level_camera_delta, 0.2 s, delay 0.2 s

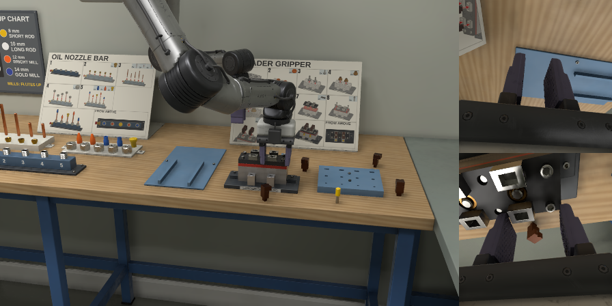R 120 484 1229, 0 100 0, 98 0 -19, 54. L 26 448 1485, 0 100 0, -19 0 -98, 26. Base. Camera 573, 0 36 93, 100 0 0

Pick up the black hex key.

R497483495500508500484 L515504482500500500500 B500500500
